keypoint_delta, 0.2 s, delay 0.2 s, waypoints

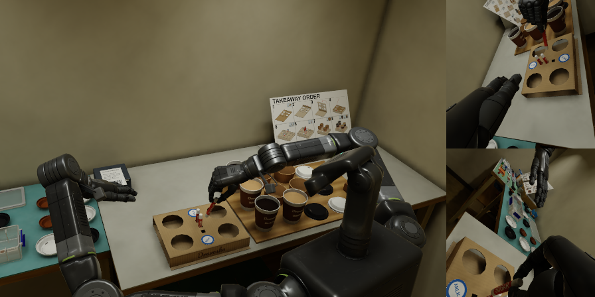R 29 753 950, -32 94 13, -94 -29 -20, 1, tips 16 34 124, 17 55 125, 7 45 63, -10 43 56, -22 42 51. L -260 713 798, 0 100 0, -53 0 -85, 30, tips 56 -104 75, 26 -143 96, 4 -153 102, -18 -145 97, -40 -123 85. Base. Camera 933, 4 51 86, 100 -7 0

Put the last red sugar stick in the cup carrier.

R491552494491496500500498502t502516495i503483493m500500500r501499501l500500500 L501500500501500505496500497t500500500i500500500m500500500l501500500 B500500500
